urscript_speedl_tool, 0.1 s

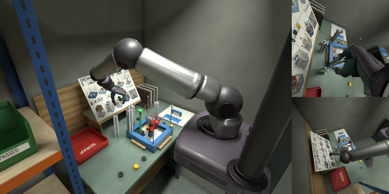R -159 468 834, -4 100 2, 90 3 44, 22, tips 15 21 125, 15 72 125, 6 43 74, -10 40 66, -21 39 59. Base. Camera 735, 0 46 89, 100 -1 0

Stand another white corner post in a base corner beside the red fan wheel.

speedl(in_tool([-0.001, -0.015, 0.149, 0.00, 0.01, 0.28]), a=5)
rq_move(198)
set_thumb([0.000, 0.000, 0.000])
set_index([0.000, 0.000, 0.000])
set_middle([0.000, 0.000, 0.000])
set_ring([0.000, 0.000, 0.000])
set_little([0.000, 0.000, 0.000])
set_base([0.000, 0.000, 0.00])
